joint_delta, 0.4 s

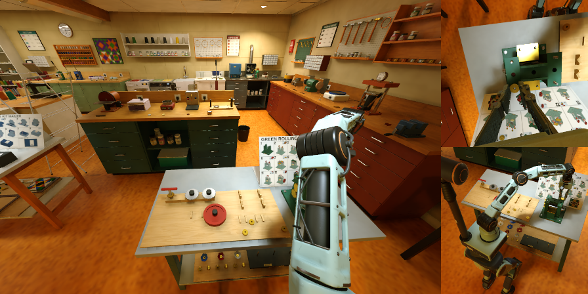R joints 10 54 -45 54 35 83 118, 593 -308 190, 0 0 -100, -30 95 0, 22. Torso joints 340. Base. Camera 9 143 678, 84 8 -54, 9 -100 0

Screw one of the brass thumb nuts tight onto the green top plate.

R500500501500499500495510 B500500500
